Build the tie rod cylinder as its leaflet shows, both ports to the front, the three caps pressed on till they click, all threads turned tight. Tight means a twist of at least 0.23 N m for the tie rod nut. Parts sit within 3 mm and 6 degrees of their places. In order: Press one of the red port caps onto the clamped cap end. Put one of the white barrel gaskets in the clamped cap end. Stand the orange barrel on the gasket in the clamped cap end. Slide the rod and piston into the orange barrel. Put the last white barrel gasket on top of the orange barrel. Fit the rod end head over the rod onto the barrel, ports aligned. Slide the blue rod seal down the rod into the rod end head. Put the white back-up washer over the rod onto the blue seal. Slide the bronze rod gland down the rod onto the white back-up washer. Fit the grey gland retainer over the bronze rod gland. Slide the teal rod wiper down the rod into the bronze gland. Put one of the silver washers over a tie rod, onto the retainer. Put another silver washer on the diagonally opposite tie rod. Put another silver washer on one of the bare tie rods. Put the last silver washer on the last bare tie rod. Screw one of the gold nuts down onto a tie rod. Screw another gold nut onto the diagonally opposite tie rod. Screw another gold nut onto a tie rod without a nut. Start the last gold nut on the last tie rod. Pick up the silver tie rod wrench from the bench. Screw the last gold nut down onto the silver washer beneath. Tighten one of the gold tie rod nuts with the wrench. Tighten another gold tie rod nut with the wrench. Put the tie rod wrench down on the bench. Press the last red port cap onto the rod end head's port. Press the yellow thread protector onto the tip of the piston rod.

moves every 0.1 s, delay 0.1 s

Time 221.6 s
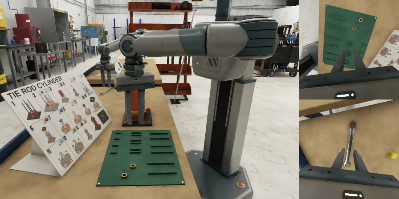C519 R420595606500600500595500470034e485503656 L486577407501600500412501452031e568501383

L500542446499462501500
L499539450499464501500
L500535455500468501500
L500524469500478501500
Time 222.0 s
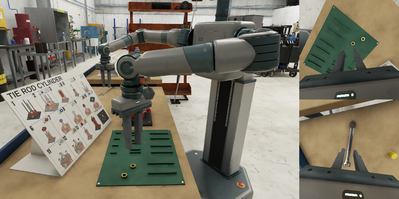C519 R420595606500600500595500470034e485503656 L486588393500600500434501425031e569507382

hold
L501504493499495501500
hold
hold
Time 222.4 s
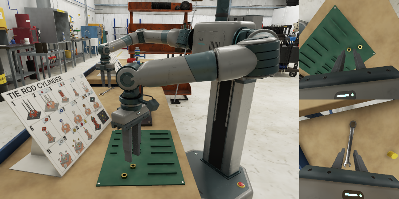C519 R420595606500600500595500470034e485503656 L486593387500600500446500416031e570511382

hold
L501509500500490500500
L501519501500481500500e493508504
Re498502499 L502527501500481500500
